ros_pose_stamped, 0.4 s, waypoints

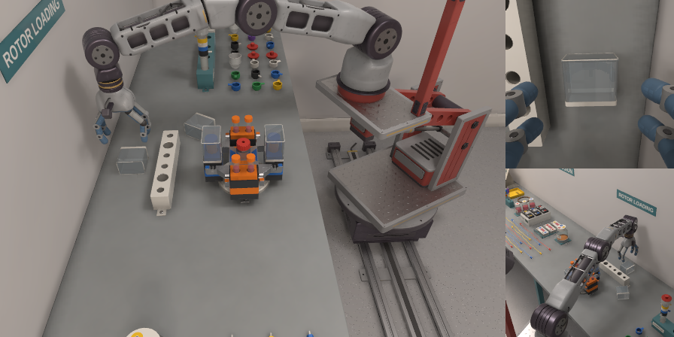R 1071 -62 123, -1 0 -100, 91 -42 -1, 89, tips 18 -52 147, 18 53 147, -18 53 146, -18 -53 146. Base. Camera 1157 858 785, -34 -65 -68, -89 46 0
pose: {position: {x: 1.0710, y: -0.0621, z: 0.1227}, orientation: {x: -0.842, y: -0.539, z: 0.003, w: 0.002}}
gripper: {position: 0.0891}
thumb: {thumb_x: 0.0180, thumb_y: -0.0523, thumb_z: 0.1466}
index: {index_x: 0.0184, index_y: 0.0527, index_z: 0.1468}
middle: {middle_x: -0.0184, middle_y: 0.0530, middle_z: 0.1463}
ring: {ring_x: -0.0184, ring_y: -0.0527, ring_z: 0.1465}
base: {forward: 0.0000, left: 0.0000, turn_left: 0.000}

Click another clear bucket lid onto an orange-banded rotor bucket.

pose: {position: {x: 1.0724, y: -0.0620, z: 0.0691}, orientation: {x: -0.842, y: -0.540, z: 0.002, w: 0.001}}
gripper: {position: 0.0890}
thumb: {thumb_x: 0.0180, thumb_y: -0.0514, thumb_z: 0.1465}
index: {index_x: 0.0184, index_y: 0.0526, index_z: 0.1468}
middle: {middle_x: -0.0184, middle_y: 0.0517, middle_z: 0.1463}
ring: {ring_x: -0.0184, ring_y: -0.0519, ring_z: 0.1465}
